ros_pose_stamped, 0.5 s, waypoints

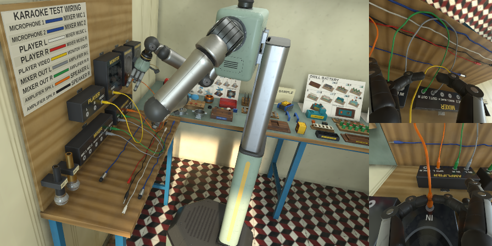R 579 -32 301, 39 2 -92, -25 97 -8, 7, tips 0 -14 130, 23 77 146, 0 10 132, -23 77 146. L 387 134 151, 35 20 -92, -49 87 1, 20, tips 0 20 129, 23 -103 129, 0 -18 130, -23 -101 131. Base. Camera -112 1197 821, 26 -84 -48, -93 -34 9
right_pose: {position: {x: 0.5792, y: -0.0315, z: 0.3005}, orientation: {x: -0.130, y: 0.972, z: -0.016, w: 0.197}}
right_gripper: {position: 0.0067}
right_thumb: {thumb_x: 0.0000, thumb_y: -0.0141, thumb_z: 0.1298}
right_index: {index_x: 0.0230, index_y: 0.0769, index_z: 0.1457}
right_middle: {middle_x: 0.0000, middle_y: 0.0103, middle_z: 0.1318}
right_ring: {ring_x: -0.0230, ring_y: 0.0775, ring_z: 0.1456}
left_pose: {position: {x: 0.3875, y: 0.1339, z: 0.1514}, orientation: {x: -0.250, y: 0.946, z: 0.055, w: 0.197}}
left_gripper: {position: 0.0203}
left_thumb: {thumb_x: 0.0000, thumb_y: 0.0199, thumb_z: 0.1290}
left_index: {index_x: 0.0230, index_y: -0.1028, index_z: 0.1291}
left_middle: {middle_x: 0.0000, middle_y: -0.0180, middle_z: 0.1304}
left_ring: {ring_x: -0.0230, ring_y: -0.1010, ring_z: 0.1307}
base: {forward: 0.0000, left: 0.0000, turn_left: 0.000}

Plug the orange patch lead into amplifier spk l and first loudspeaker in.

right_pose: {position: {x: 0.5968, y: -0.0290, z: 0.3018}, orientation: {x: -0.129, y: 0.971, z: -0.015, w: 0.199}}
right_gripper: {position: 0.0000}
right_thumb: {thumb_x: 0.0000, thumb_y: 0.0049, thumb_z: 0.1159}
right_index: {index_x: 0.0230, index_y: 0.0772, index_z: 0.1455}
right_middle: {middle_x: 0.0000, middle_y: -0.0187, middle_z: 0.1084}
right_ring: {ring_x: -0.0230, ring_y: 0.0774, ring_z: 0.1456}
left_pose: {position: {x: 0.3882, y: 0.1339, z: 0.1510}, orientation: {x: -0.250, y: 0.947, z: 0.055, w: 0.197}}
left_gripper: {position: 0.0200}
left_thumb: {thumb_x: 0.0000, thumb_y: 0.0198, thumb_z: 0.1289}
left_index: {index_x: 0.0230, index_y: -0.1027, index_z: 0.1292}
left_middle: {middle_x: 0.0000, middle_y: -0.0185, middle_z: 0.1302}
left_ring: {ring_x: -0.0230, ring_y: -0.1033, ring_z: 0.1284}
base: {forward: -0.0002, left: 0.0000, turn_left: 0.000}
